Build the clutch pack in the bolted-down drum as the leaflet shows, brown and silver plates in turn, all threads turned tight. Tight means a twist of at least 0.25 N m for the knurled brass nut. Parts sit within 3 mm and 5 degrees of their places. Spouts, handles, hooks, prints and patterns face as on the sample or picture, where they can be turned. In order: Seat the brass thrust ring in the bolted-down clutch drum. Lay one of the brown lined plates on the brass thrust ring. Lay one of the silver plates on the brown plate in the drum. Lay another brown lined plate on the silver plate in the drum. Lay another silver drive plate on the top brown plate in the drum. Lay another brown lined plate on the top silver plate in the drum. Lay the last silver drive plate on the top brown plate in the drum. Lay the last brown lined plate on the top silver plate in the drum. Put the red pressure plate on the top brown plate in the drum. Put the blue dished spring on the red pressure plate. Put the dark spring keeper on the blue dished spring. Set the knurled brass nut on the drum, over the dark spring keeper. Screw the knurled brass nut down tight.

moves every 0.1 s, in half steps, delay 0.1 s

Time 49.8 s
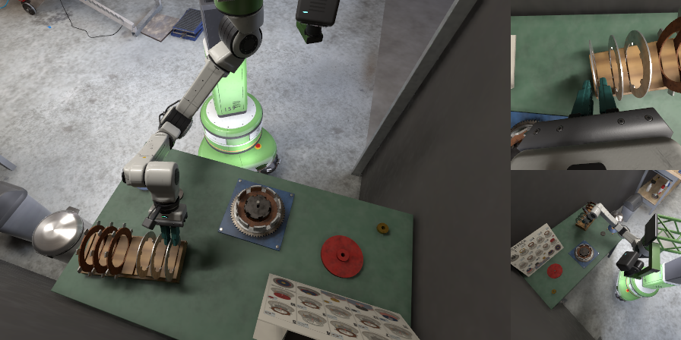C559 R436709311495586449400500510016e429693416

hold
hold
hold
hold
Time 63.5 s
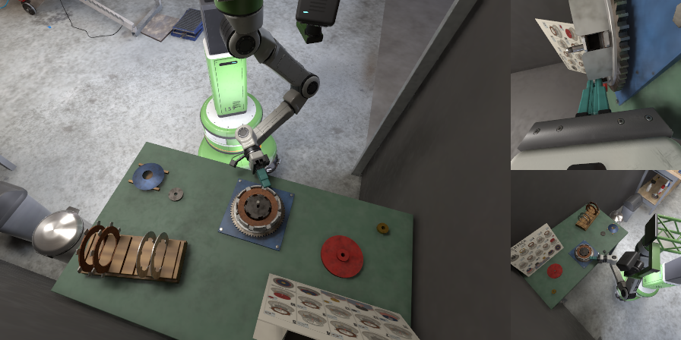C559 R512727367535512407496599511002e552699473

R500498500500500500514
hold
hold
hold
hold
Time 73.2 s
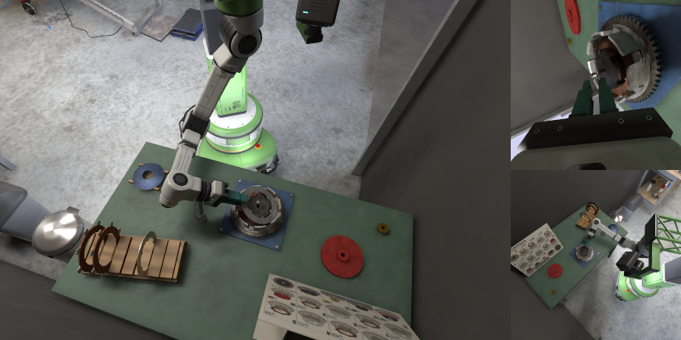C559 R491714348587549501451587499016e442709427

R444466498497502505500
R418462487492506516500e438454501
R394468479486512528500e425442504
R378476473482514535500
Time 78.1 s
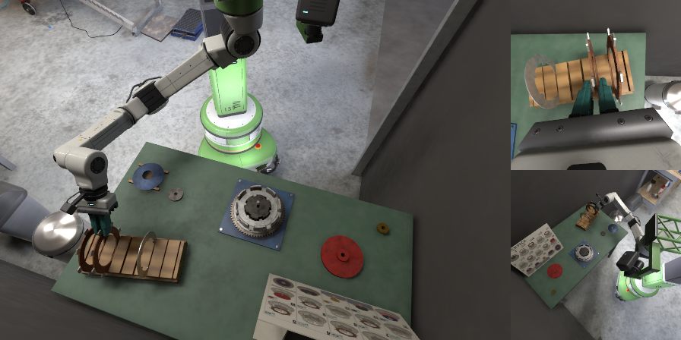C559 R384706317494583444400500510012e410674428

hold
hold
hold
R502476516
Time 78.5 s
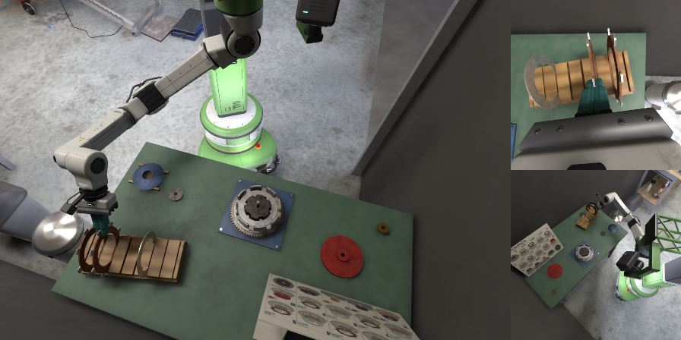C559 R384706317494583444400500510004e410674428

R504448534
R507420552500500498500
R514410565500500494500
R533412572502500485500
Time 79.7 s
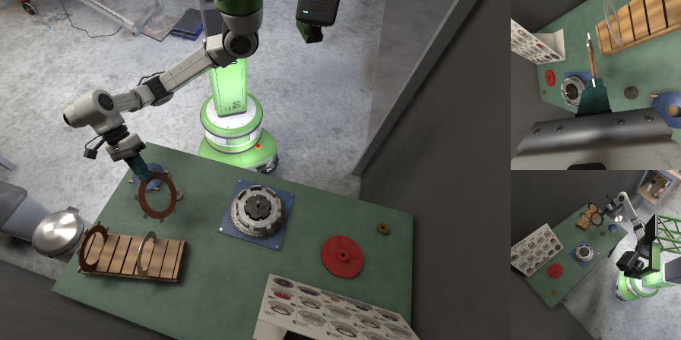C559 R423679351543576451417555512004e410682445

R628520526505498462500
R624526518504498466500
R623530513503498470500
R621532507504498474500
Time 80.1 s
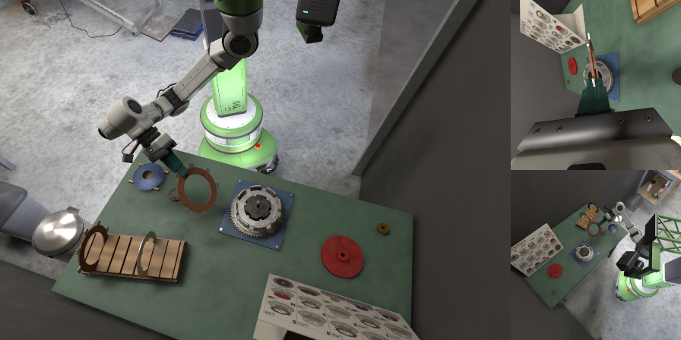C559 R449684356562564454434574513004e421697446

R620536503503498479500
R619538497503500481500
R616540494502500483500
R612544493502500485500
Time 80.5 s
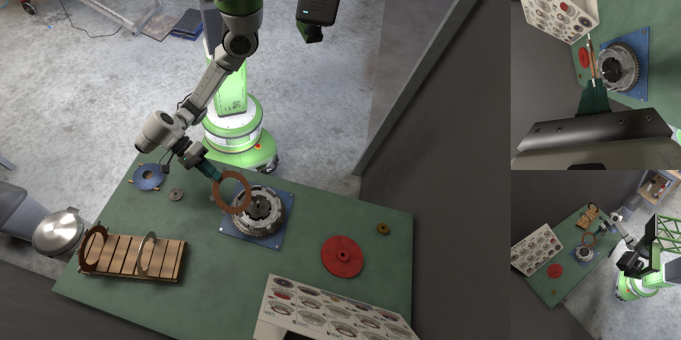C559 R474692356571554455446583515004e437710446

R601546493501500487500
R569546495500500492500
R534542498501498496500
R510530500
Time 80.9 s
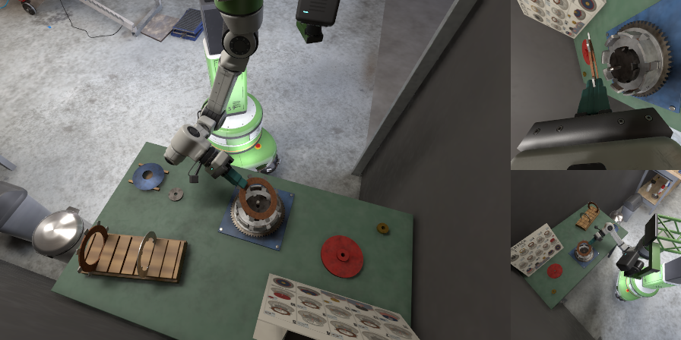C559 R491701355575549455452586515004e456720447

R500514500500500500500
R498504500
hold
hold
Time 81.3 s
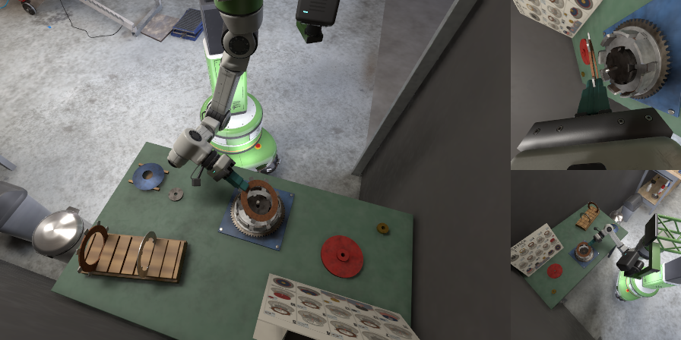C559 R493705355575549456452587515004e461722448

hold
R500518502
R502534501498502499500
R502536500
R500526500
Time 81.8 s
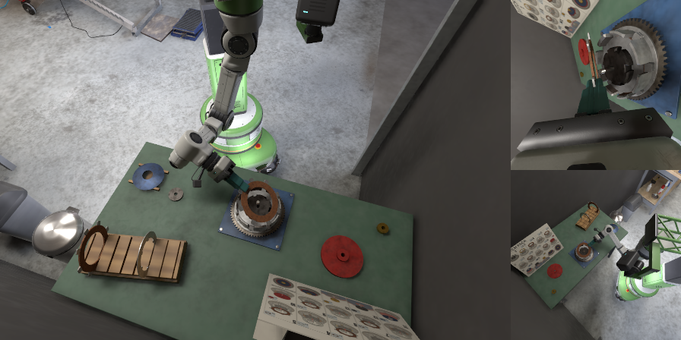C559 R493709355575548455453587515004e467723449

hold
hold
R500500500
hold
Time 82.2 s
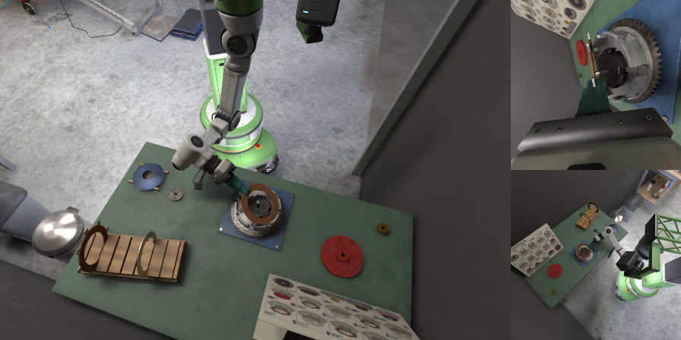C559 R493712355575548455453587515004e471724449

R500500500500500500513
hold
hold
hold
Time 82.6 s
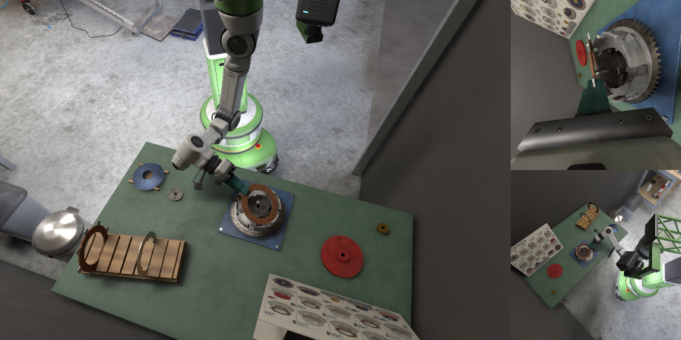C559 R493712355575549455453587515005e471724449

hold
hold
R499498502
R485498508
R473496515
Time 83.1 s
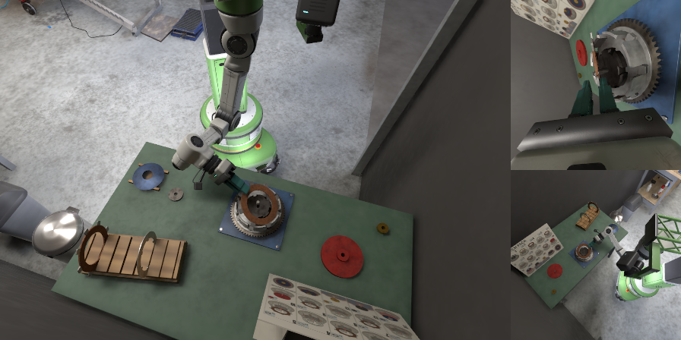C559 R493712355575548455453587515017e471724449

R466490519
R463482517500500502500
R443472504499500513500
R422462485498500525500
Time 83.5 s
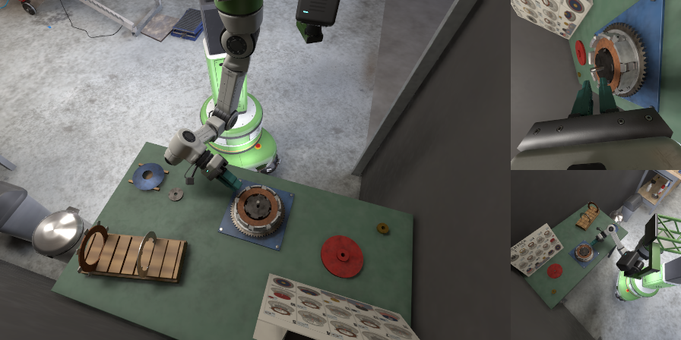C559 R486710358575549455452587515017e468724451

R405468460497500538500
R397480441495500547500
R393486434494500551500
R388486433494500551500
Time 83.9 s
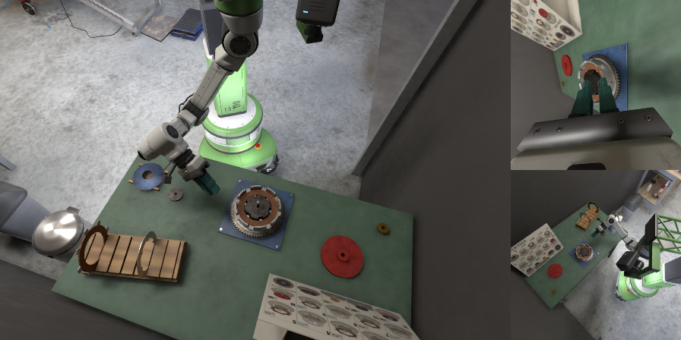C559 R465704349557568454429569513017e439712446

R388486433497500552500
R386486434497500552500
R386486434495500553500
R385486434495500553500
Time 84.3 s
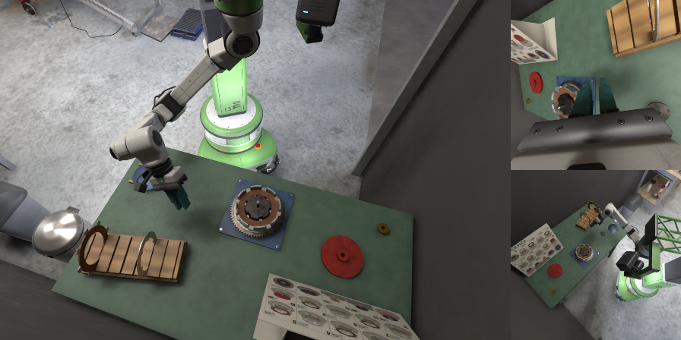C559 R441700335529583452408538511017e420694436

R386488434494500551500
R395494436496502549500
R427512448496502534500
R460526465499500519500
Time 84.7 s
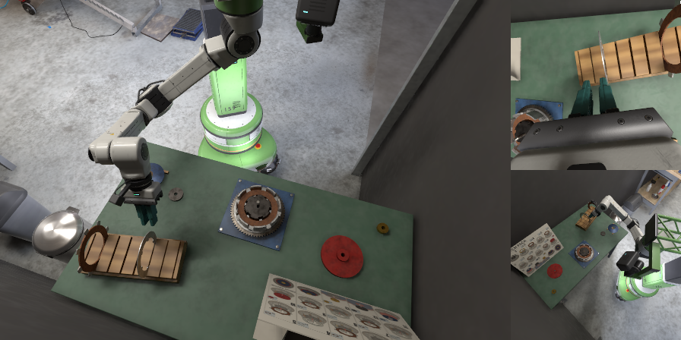C559 R419698321499586449401505510017e412679428

R483526482
R494514493
R500508500
hold
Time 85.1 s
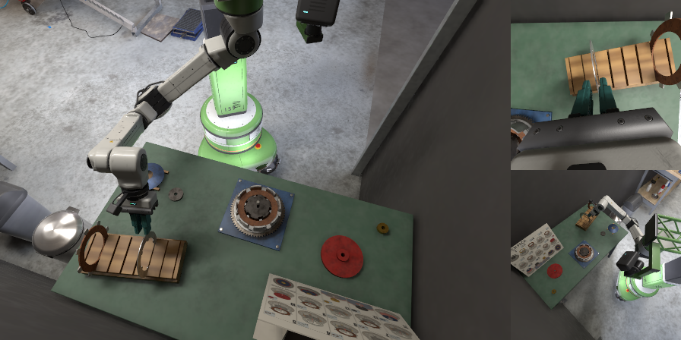C559 R416702317495586449400500509017e412678426

hold
hold
hold
R500514492
R499528482
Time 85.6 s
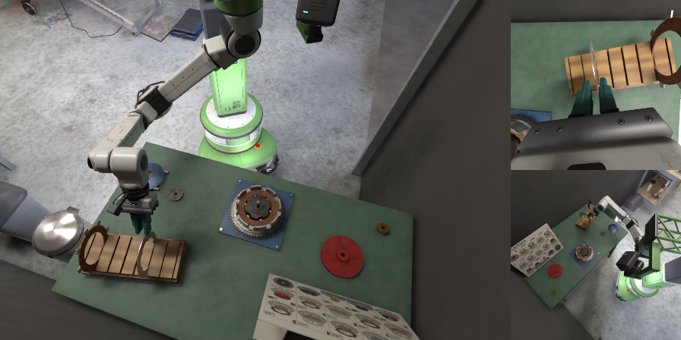C559 R416702317495586449400500510017e412678426

R499536480
R498530484
R500518490
hold
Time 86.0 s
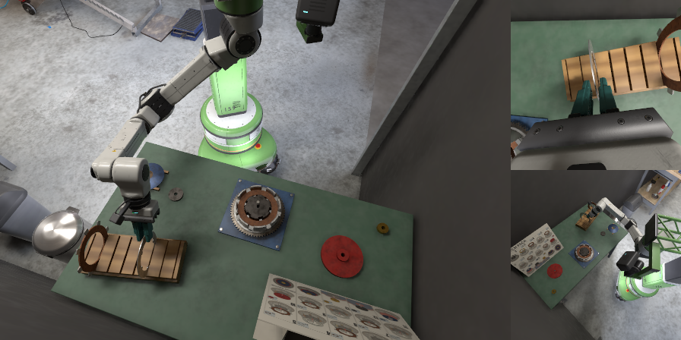C559 R416709313495586449400500510017e414679424

hold
hold
R498500500500500500484
hold
hold
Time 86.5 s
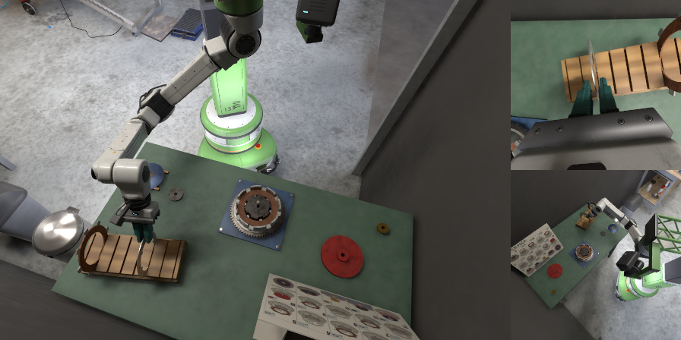C559 R416709313495586449400500510017e415680423

hold
hold
hold
hold
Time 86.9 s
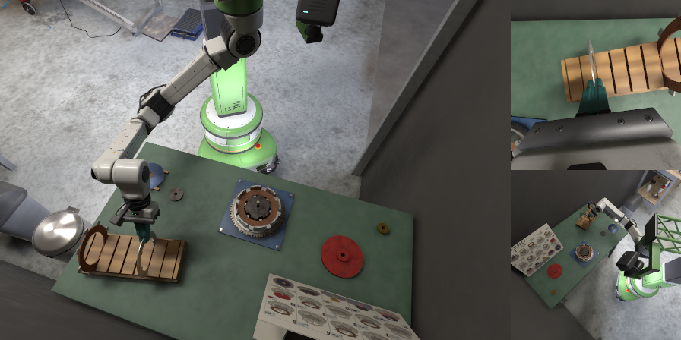C559 R416709313495586449400500510002e415680423

hold
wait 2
R501474514
R506446532
R517422549501498496500
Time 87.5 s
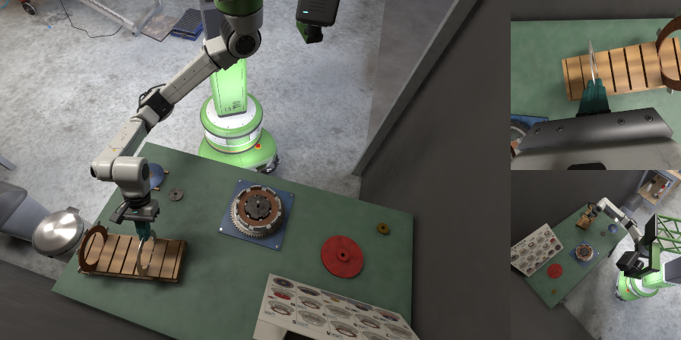C559 R416706315495586449400500510002e414679424

R535418559505496488500
R570438557512490472500e495494503
R599470549516486459500
R618490543521482451500
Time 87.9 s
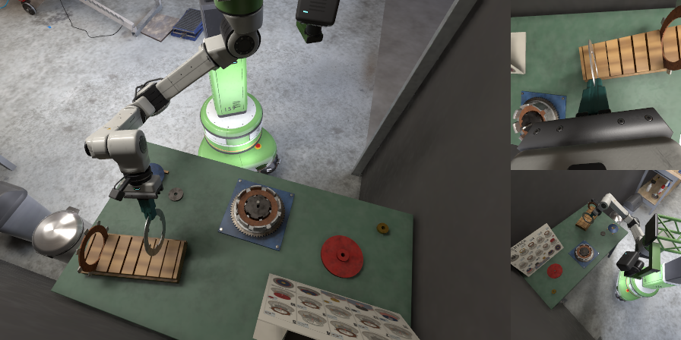C559 R426692326509588454401513505002e411676428

R620494542521482451500
R621498540520482450500
R621500540520482450500
R624502541520482450500
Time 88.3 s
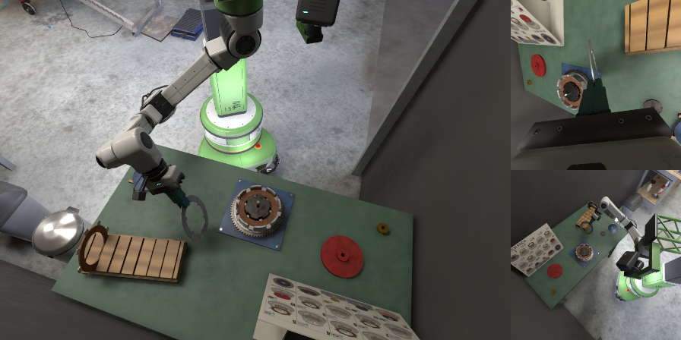C559 R451691335545584470411546498002e415682424

R626504541521482451500
R626508541521482451500e563564488
R623514537521482451500e568566493
R607538533518486456500
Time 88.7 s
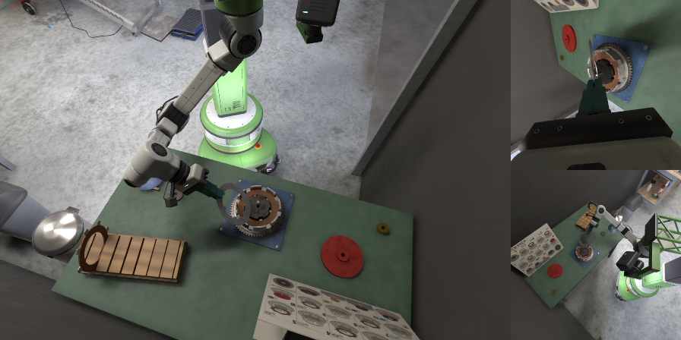C559 R477693343574566489433574497002e426693421

R585562526515488467500
R551566516507494480500
R522554507504498491500
R503532503
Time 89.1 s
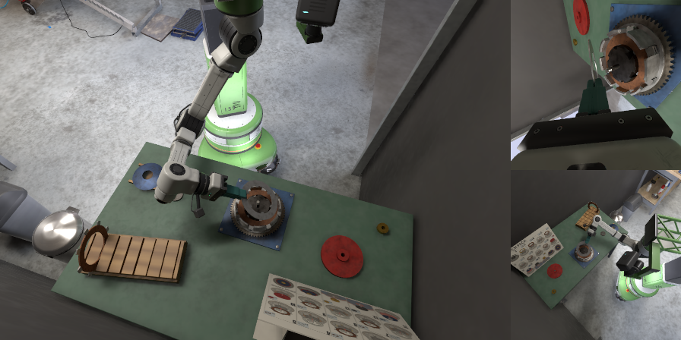C559 R492704348587550499450587500002e439705424

R500514502
hold
hold
hold
R498512500500498498500
